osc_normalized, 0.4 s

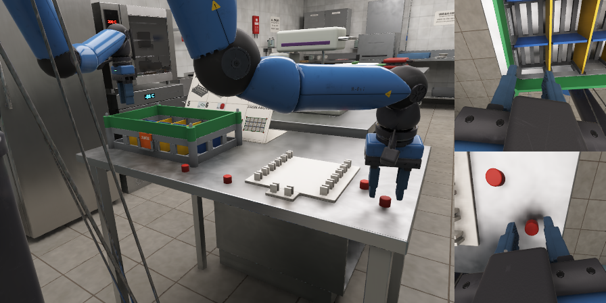R 442 -478 32, 20 5 -98, 25 -97 0, 40. L 499 399 169, 0 -1 -100, -27 -96 1, 40. Base. Camera -229 -553 327, 78 55 -31, 57 -82 -5

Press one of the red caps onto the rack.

[0.003, -0.001, -0.081, 0.000, 0.000, 0.000, 0.15, 0.000, 0.000, 0.000, 0.000, 0.000, 0.000, 0.15, 0.000, 0.000, 0.000]
